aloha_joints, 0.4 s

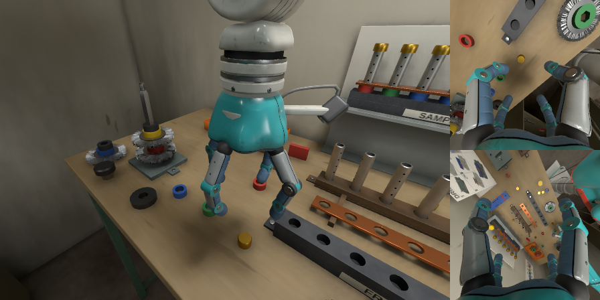R joints 131 73 -83 91 132 -115 -36, 354 -270 559, 0 0 -100, 0 100 0, 126, tips 0 -73 123, 72 0 123, 0 72 123, -72 0 123. L joints 94 42 -99 120 -92 64 -11, 334 110 128, -3 0 -100, -28 -96 1, 76, tips 0 48 123, 42 0 123, 0 -41 123, -39 0 123. Torso joints 537. Base. Head 28 31. Camera 156 42 303, 75 40 -52, 47 -88 0
[1.634, 0.727, -1.733, 2.097, -1.600, 1.123, -0.184, 0.60, 0.000, 0.048, 0.123, 0.042, 0.000, 0.123, 0.000, -0.041, 0.123, -0.039, 0.000, 0.123, 2.290, 1.267, -1.456, 1.589, 2.301, -2.003, -0.631, 1.00, 0.000, -0.073, 0.123, 0.072, 0.000, 0.123, 0.000, 0.072, 0.123, -0.072, 0.000, 0.123, 0.537, 0.000, 0.000, 0.000, 0.486, 0.549]

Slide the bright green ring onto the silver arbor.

[1.636, 0.384, -1.718, 1.955, -1.648, 1.128, -0.133, 0.40, 0.000, 0.033, 0.122, 0.027, 0.000, 0.121, 0.000, -0.027, 0.122, -0.027, 0.000, 0.121, 2.291, 1.266, -1.456, 1.586, 2.301, -2.005, -0.632, 1.00, 0.000, -0.073, 0.123, 0.072, 0.000, 0.123, 0.000, 0.072, 0.123, -0.072, 0.000, 0.123, 0.536, 0.000, 0.000, 0.000, 0.483, 0.549]
